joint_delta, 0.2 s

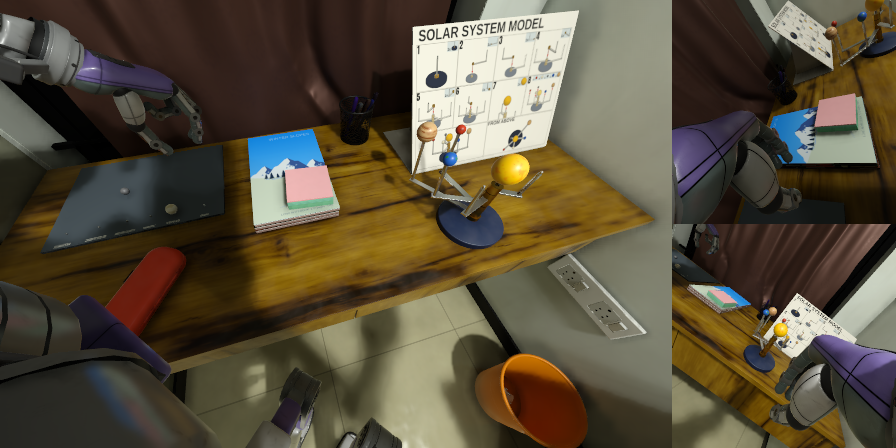R joints 140 106 -93 119 125 -61 -42, 400 -339 202, 17 20 -97, 62 74 26, 14, tips 15 32 125, 21 61 126, 4 61 126, -12 62 122. L joints 124 119 -79 124 102 -62 -8, 346 440 177, 1 -1 -100, -97 23 -1, 34, tips 15 -23 125, 24 -71 126, 6 -72 125, -10 -40 66. Torso joints 299. Base. Head 30 55. Camera 182 36 419, 50 29 -82, 50 -87 0

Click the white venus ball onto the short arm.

R500500501500500499501501t500500500m500499500r500500500 L510562457458542502377499t500500500i500500500m500499500r500500500 B500500500
